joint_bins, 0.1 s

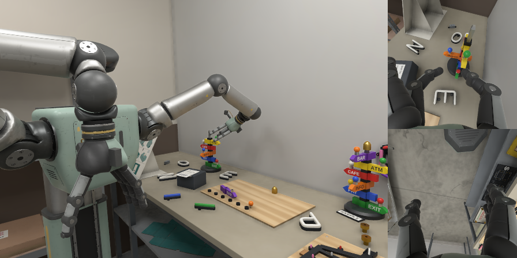R joints -37 142 61 119 -77 38 74, 444 -195 266, 0 0 -100, 0 100 0, 126, tips 0 -75 145, 23 74 147, 0 74 147, -23 74 147. L joints -45 136 -57 70 -62 56 -32, 73 802 244, -79 4 -62, 3 100 2, 36, tips 0 28 145, 23 -102 129, 0 -26 147, -23 -102 129. Torso joints 718. Base. Camera 880 -448 485, -63 77 -13, 78 63 -4

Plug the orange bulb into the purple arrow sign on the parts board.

128 128 128 128 128 128 128 255 128 128 128 128 128 128 128 128 128 128 128 128 132 130 138 133 123 130 138 75 128 128 128 128 128 128 128 128 128 128 128 128 128 128 128 128
